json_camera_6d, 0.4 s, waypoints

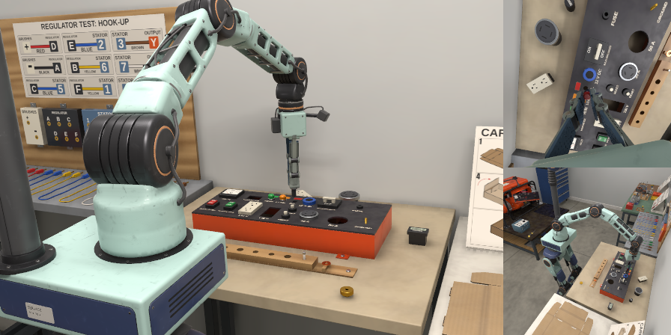R 109 30 1404, 5 96 28, 8 27 -96, 15. Base. Camera 560, -6 -96 -28
{"arm": {"position": [0.109, 0.030, 1.404], "rotation": [0.995, -0.075, 0.064, 0.082, 0.272, -0.959], "gripper": 0.015}, "base": [0.000, 0.000, 0.000]}

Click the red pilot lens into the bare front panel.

{"arm": {"position": [0.110, 0.036, 1.408], "rotation": [0.995, -0.078, 0.064, 0.084, 0.279, -0.957], "gripper": 0.007}, "base": [0.000, 0.000, 0.000]}
